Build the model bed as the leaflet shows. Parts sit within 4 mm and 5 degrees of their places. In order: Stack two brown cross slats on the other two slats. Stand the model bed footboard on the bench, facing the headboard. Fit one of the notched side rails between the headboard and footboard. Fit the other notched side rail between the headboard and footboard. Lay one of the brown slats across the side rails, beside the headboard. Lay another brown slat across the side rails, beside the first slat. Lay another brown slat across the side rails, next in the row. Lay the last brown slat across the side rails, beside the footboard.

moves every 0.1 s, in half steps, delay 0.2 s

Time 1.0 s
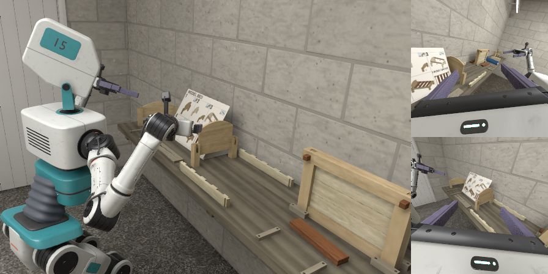C521 R487600527514529595598506483128e437643453 L417604649586507449456460420128e325665669

hold
L501502498502500501500
L501506496505502504500
L502510494512502508500
L503516490517504512500
L501522490522506517500
L499526491527506521500
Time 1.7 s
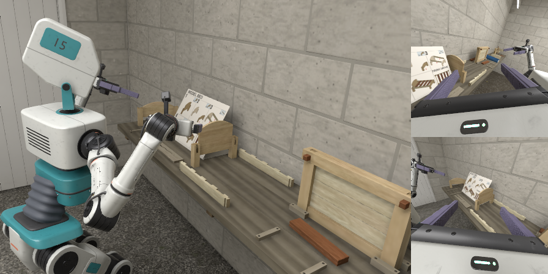C521 R487600527514529595598506483128e437643453 L417605648585512449456463418128e326663670

L495528494529504522500
L491530501529502522500
L486530512528500524500
L481528521528500525500
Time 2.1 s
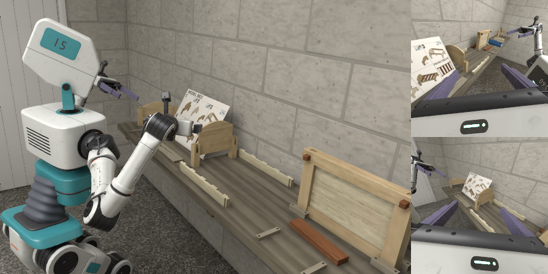C521 R487600527514529595598506483128e437643453 L417610646580531449457471414128e327653675

L472526529528498525500
L466526535528496525500
L457522543526494525500e468446509
L448518551523492526500e446436506
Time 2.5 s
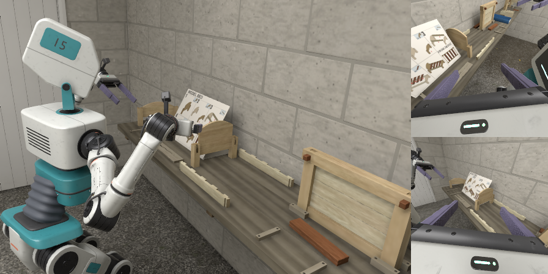C521 R487600527514529595598506483128e437643453 L412617650571558460462484409128e326643678

L436514555521488527500e435432500
Re496500499 L427512559519486527500e427434492
L418508560516486524500e423438484
L410502560512484523500e427446479
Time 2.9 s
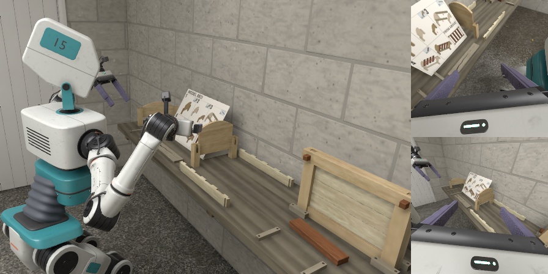C521 R487599527514529595598506483128e437643453 L401621661559577476470494405128e316629679

L414498553509484519500e436460478
L424498543505488516500e443466476
L440500531503490511500e458478480
L460498521502492507500e474488488
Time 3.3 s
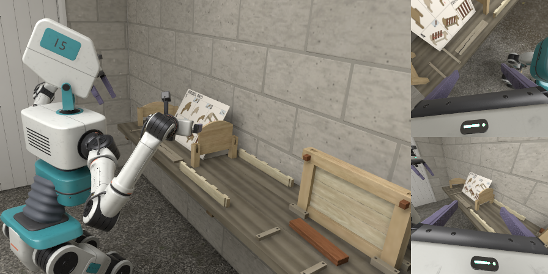C521 R487599527514529595598506483128e437642452 L382622674547588490482499402128e300618675

L478500510503496505500
L492502504
hold
hold
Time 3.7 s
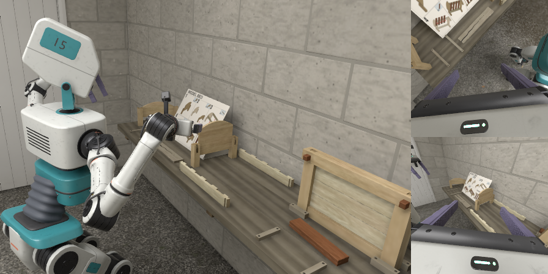C521 R487599527514529595598506483128e437642452 L372622679542590494487500401128e293615672

hold
B505500503
B516500510
B531501520
B545501528
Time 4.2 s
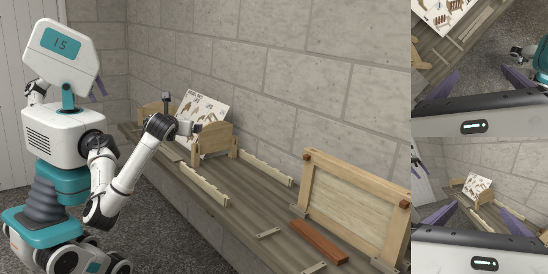C521 R487599527514529595598506484128e438642453 L372622679542591495488500401128e293615672

B553501533
L499500502 B554502534
R499500502 B551502532
B542501527
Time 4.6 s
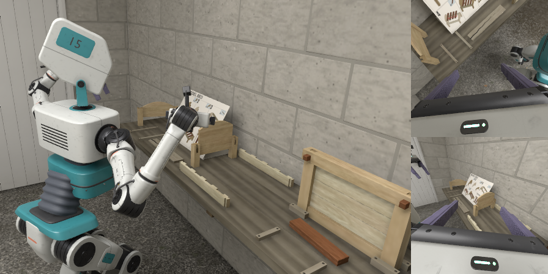C521 R497599547508529595599506490128e456642473 L373622691542591498494500400128e295615680

L501500498 B530500520
R499500493 L502498496 B514500510
B506500496
R498498495 B511500480
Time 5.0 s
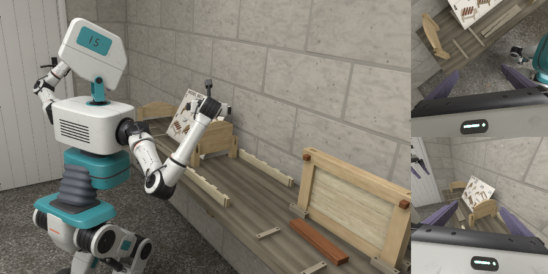C521 R510600577499529596600507499128e474642497 L373622709542591501503500400128e296615689

B523500464
L505504504 B534499451
R502500501 L504502502 B541498441
B545497435
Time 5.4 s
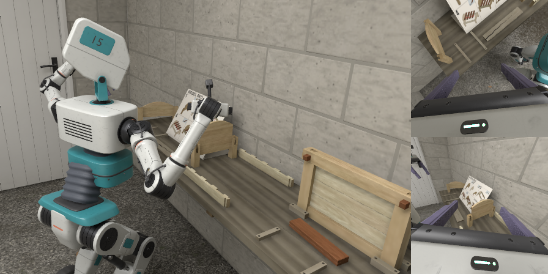C521 R513599577503529596600506494128e472642497 L382621715543591500499500400128e304615699

B546497433
R500502500 B543497436
B538498445
B529499457
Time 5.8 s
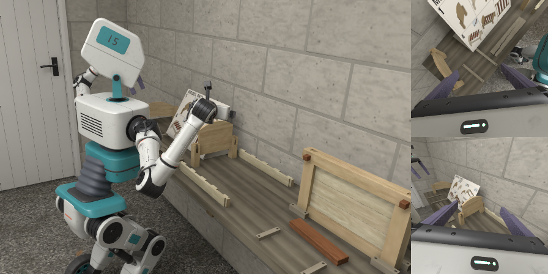C521 R519599569520529594597506478128e464642498 L413622728542591492482500402128e339615729

B519499472
R498498500 B508500488
L496498500
R498498502
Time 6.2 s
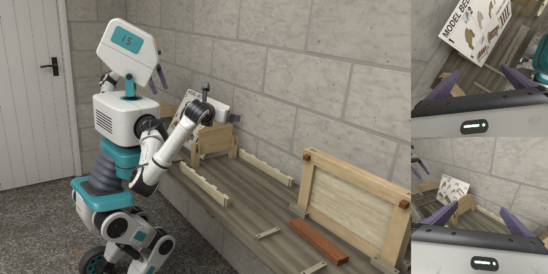C521 R523600561534529589592506462128e458643500 L445622735539591486466500406128e367615745

hold
hold
hold
R500500500
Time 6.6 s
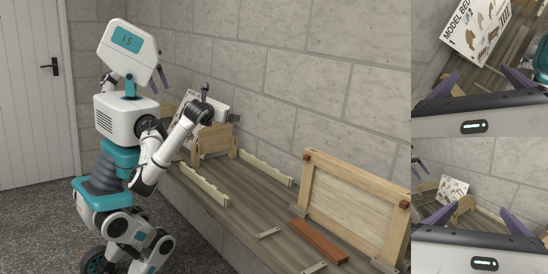C521 R523599561535529589592506462128e458642500 L445622735540591486466500406128e367615745

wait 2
R508506501500502504460
R516512501499504510460
R530522502497508516460
R542530503494512522460
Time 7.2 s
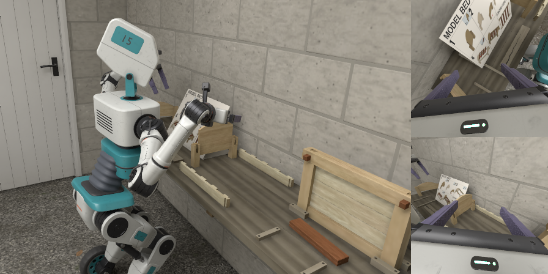C521 R525600561535530589592508461128e458642500 L445622735540591486466500406128e367615745

R552538504494514528460
R560544505495516532472
R562546505493518532500
R560546505493520532500
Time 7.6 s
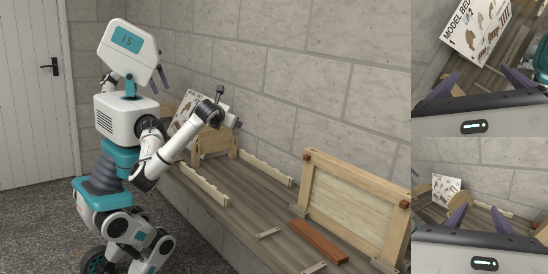C521 R533606562536538585586521454072e459637499 L445622735540591486466500406128e367615745

R558548505491522531500
R558550503492522529500
R554550502490522527500
R552552502490524527500e532472505
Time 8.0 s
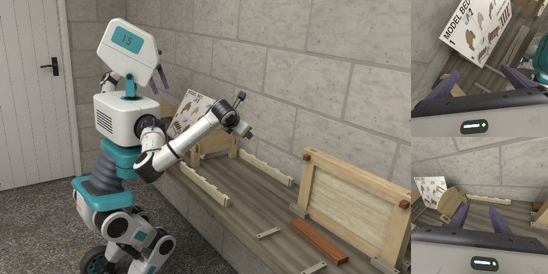C521 R548618563537554576569539439060e464628498 L445622735540591486466500406128e367615745

R552552502488526527500
R552552502488524525500
R550552502488526523500
R548552500486528521500
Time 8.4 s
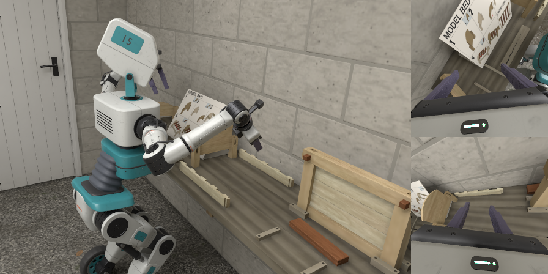C521 R559630564536568564547546425060e471621499 L445622735540591486466500406128e367615745

R546550498484528519500
R544550498484528519500
R543550496485530517500
R543550496483530515500
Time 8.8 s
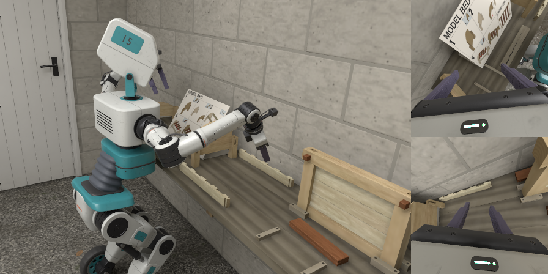C521 R570641564536580549523543413060e481615502 L445622735540591486466500406128e367615745

R541546493483530513500
R541544491481532510500e554516525
R541540491481532506500
R539538491480532504500
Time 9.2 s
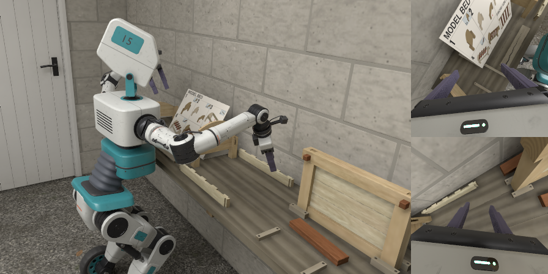C521 R578651563535588533501535406060e492614507 L445622735540591486466500406128e367615745

R537536489480532502500
R539532487480532500500
R539526487478532496500
R537522489479530492500
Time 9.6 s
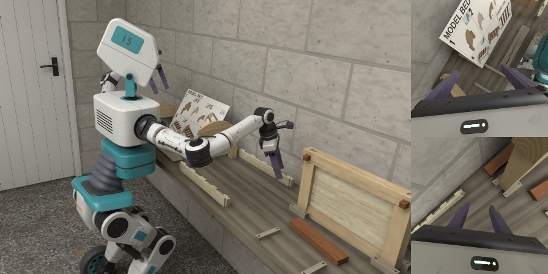C521 R588660560536593507473518405060e504620513 L445622735540591486466500406128e367615745

R537518489479528490500
R539512489479528488500
R539508491479528484500
R537504493479526482500
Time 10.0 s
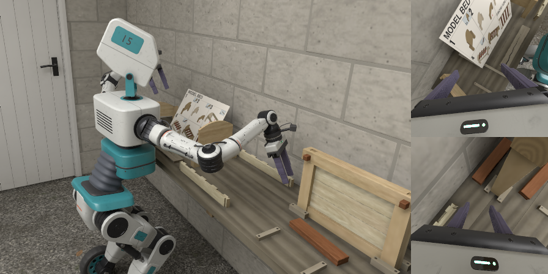C521 R596665558540590484452506412060e514628522 L445622735540591486466500406128e367615745

R537498495480524478500
R536494497480522476500
R536488499480520474500
R538486501482518472500
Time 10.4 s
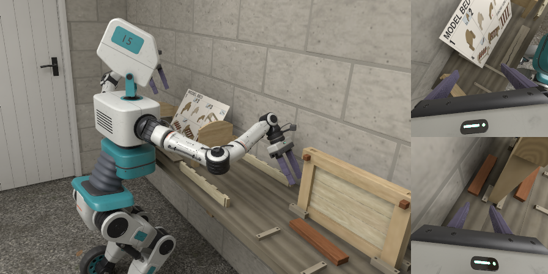C521 R604666557546582465438501422060e521635531 L445622735540591486466500406128e367615745

R538490497484516475500e514506527
R537500491486512479500e510498519
R538512479491508485500e507502513
R541524471495506490500e503508508
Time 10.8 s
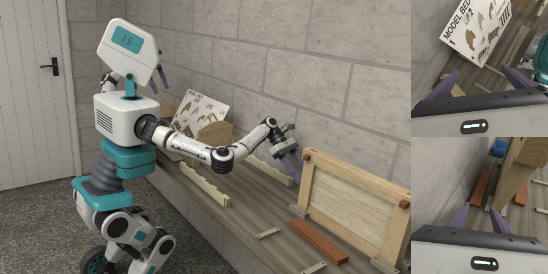C521 R613663556554564446427505432060e525638539 L445622735540591486466500406128e367615745

R537530467
R531530470
R522524476
R513516485
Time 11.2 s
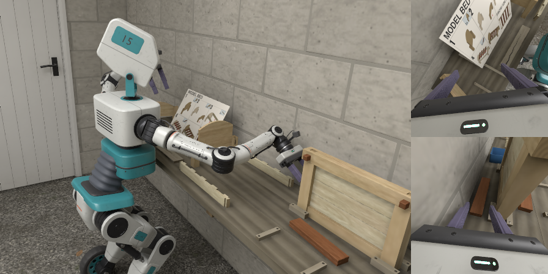C521 R621669550556559442425507435060e526639542 L445622735540591486466500406128e367615745

R507508493
R502502498
hold
hold
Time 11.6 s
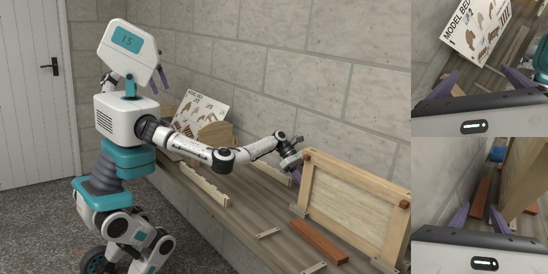C521 R624672547556559442425507435060e526639541 L445622735540591486466500406128e367615745

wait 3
R507506493
R513514485
R520522478
R524526472
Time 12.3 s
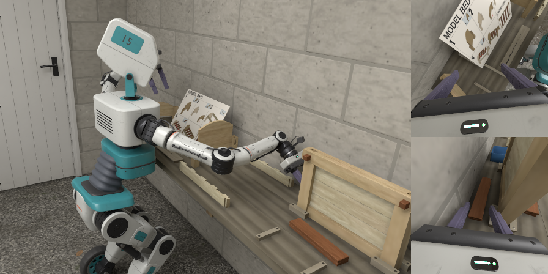C521 R625672546556559442425507434060e526640542 L445622735540591486466500406128e367615745

R526526472
R526526474
R524524476
R520522480
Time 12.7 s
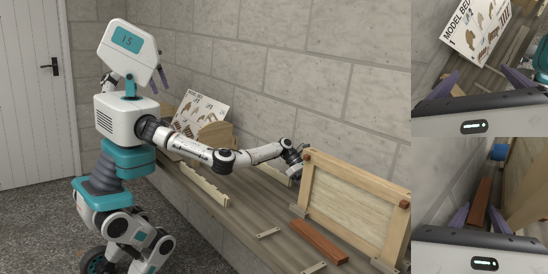C521 R630678540556559442425507435060e527641543 L445622735540591486466500406128e367615745

R513514485e504494504
R509508491e504490502
hold
hold
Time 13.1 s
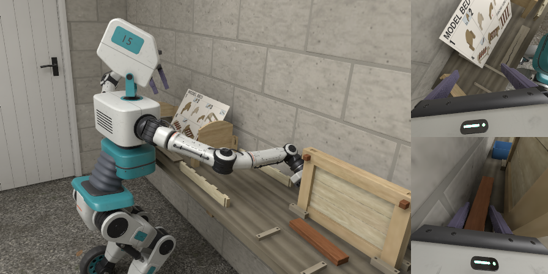C521 R634682536556559442425507434060e527641545 L445622735540591486466500406128e367615745

hold
R500500500500500500460
R500500500500500500460
R500500500500500500460
hold
R500500500500500500460
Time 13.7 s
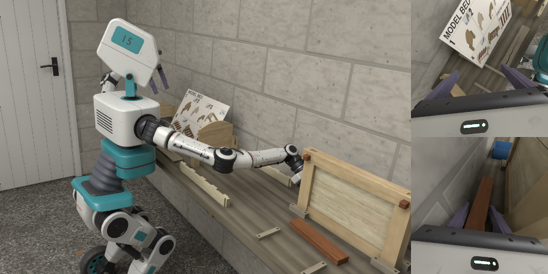C521 R635682536556559442425507434060e528641545 L445622735540591486466500406128e367615745

R500502500500500500490
R500502500500500500490
R500502500500500500490
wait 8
R498498504
R496494506
R491488509
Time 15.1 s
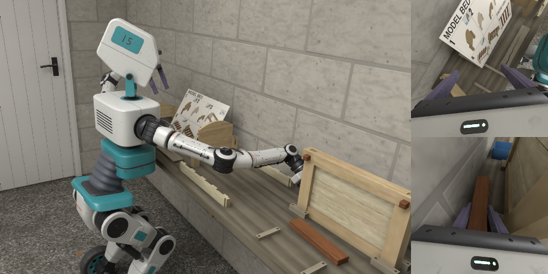C521 R634682536556559442425507434048e528641545 L445622735540591486466500406128e367615745

R487482513
R482482521
R478482526
R476484528
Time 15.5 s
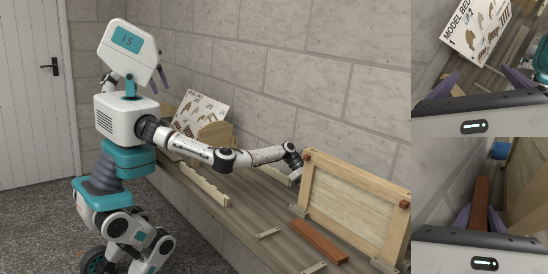C521 R632680538556559442425507434048e527640544 L445622735540591486466500406128e367615745

R476484526
R482486523
R487490517
hold
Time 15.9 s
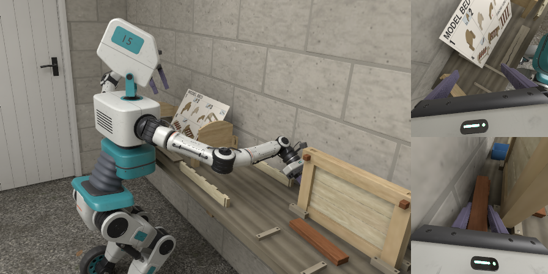C521 R627677544556559442425507434048e526639542 L445622735540591486466500406128e367615745

R498498502
hold
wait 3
R500498500498500498500
hold
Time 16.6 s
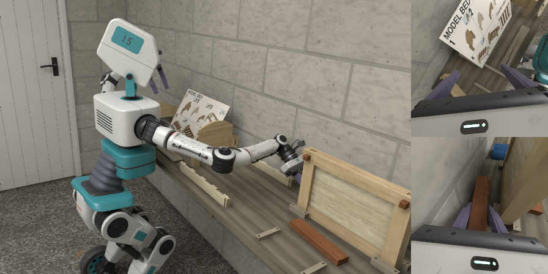C521 R626676546556559442425507434048e526639542 L445622735540591486466500406128e367615745

hold
R493494507
R485488515500498500500
R474480528500496500500
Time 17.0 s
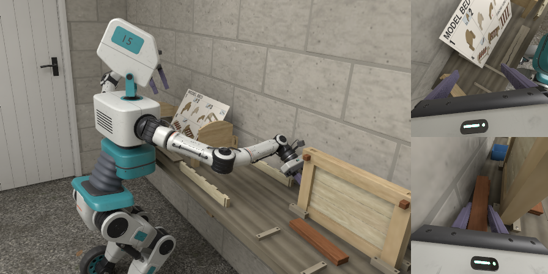C521 R626676546557558442425507434048e526639542 L445622735540591486466500406128e367615745

R463476537500494500500
R450474548500490500500
R441476553500486500500
R435482557498478500500
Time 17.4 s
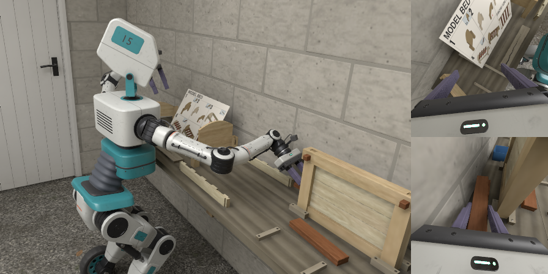C521 R619671553559558444428508431048e525638539 L445622735540591486466500406128e367615745

R431490556498474500500
R427494554500472500500
R424498548500472502500
R421500536500478502500
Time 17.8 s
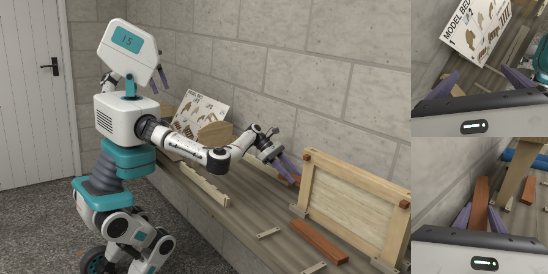C521 R604668566568557455441507420048e521636532 L445622735540591486466500406128e367615745

R420502519500486500500
R417502503
R417504487
R420504473500506502500
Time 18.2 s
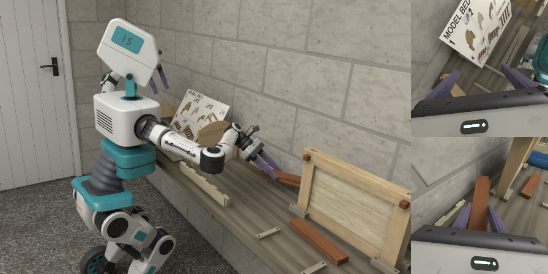C521 R586668572574557466453508412048e515632524 L445622735540591486466500406128e367615745

R427504460500514502500
R440506445500520500500
R452506430500526500500
R469504419500530500500
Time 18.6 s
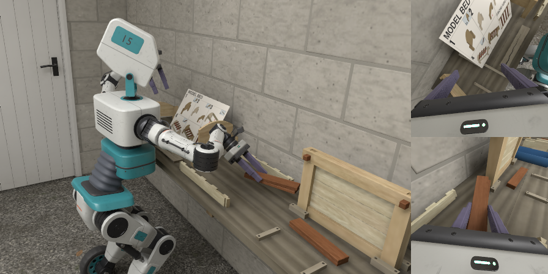C521 R570669565572558461448508415048e510627518 L445622735540591486466500406128e367615745

R485504414498530500500
R505504414498524500500e464474477
R521502415500518500500e458476474
R537500421500514500500e465474481
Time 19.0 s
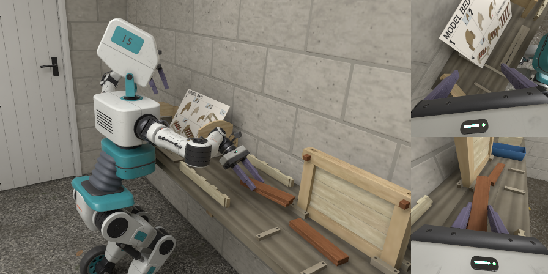C521 R564670548562558447431507428048e503620513 L445622735540591486466500406128e367615745

R547498424500510500500e473480488
R552498424498508500500
R552498424498506498500
R552502426498506498500
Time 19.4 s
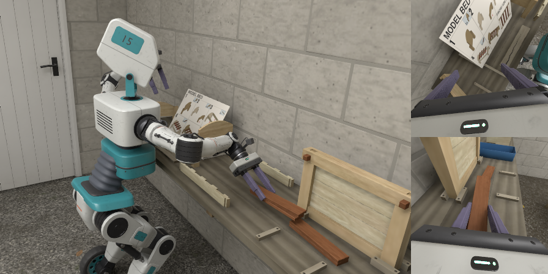C521 R573670530556559441424507435048e495615509 L445622735540591486466500406128e367615745

R554500428500508498500
R554500434500510500500
R551502438498510500500
R551504440498510498500
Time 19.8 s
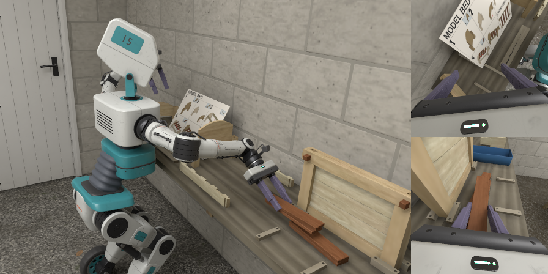C521 R585671513552559438420507440048e493614508 L445622735540591486466500406128e367615745

R551502442498510498500
R546502450498508498500
R540502457500506500500
R529502470500504500500
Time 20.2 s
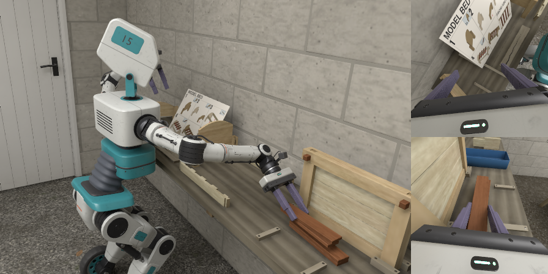C521 R595672499547558433415507447048e498617510 L445622735540591486466500406128e367615745

R517500483498504498500
R509500493
hold
hold
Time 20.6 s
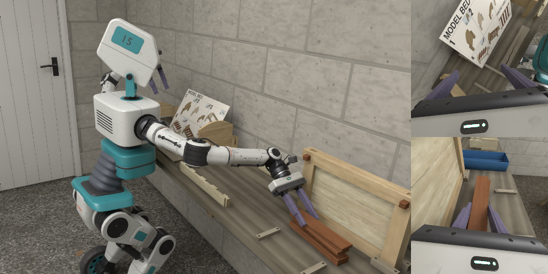C521 R601672493544558432414508450048e502620512 L445622735540591486466500406128e367615745

R500498502
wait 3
R502506500
R502512500
R500516500
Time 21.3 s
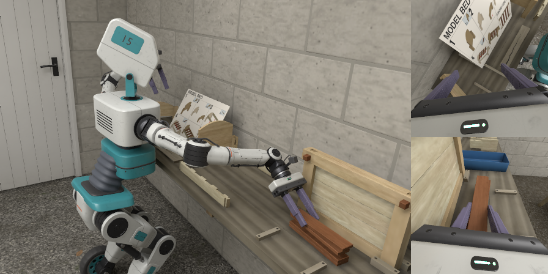C521 R601672493545558432414508450048e502620512 L445622735540591486466500406128e367615745

R500516500
R500512500
R500506500
hold
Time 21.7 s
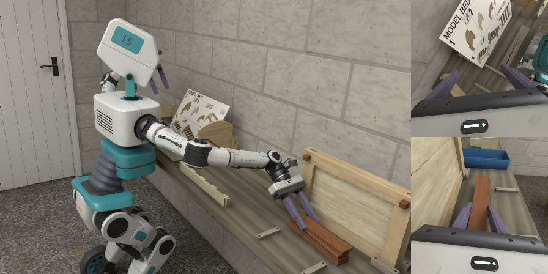C521 R601676493545558432414508450048e503621513 L445622735540591486466500406128e367615745

hold
R500502500500500500516
hold
hold
hold
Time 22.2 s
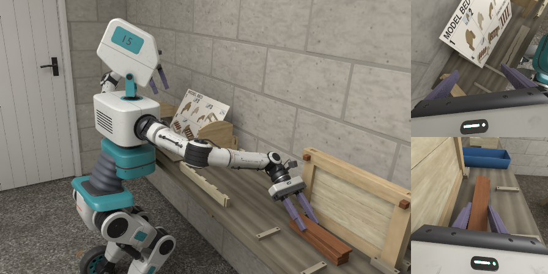C521 R601676493545558432414508450048e503621513 L445622735540591486466500406128e367615745

hold
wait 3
R495490508 L498502506500496500460
R491480517500500500488 L495504512500492500460
R481468535 L490510525500484500460
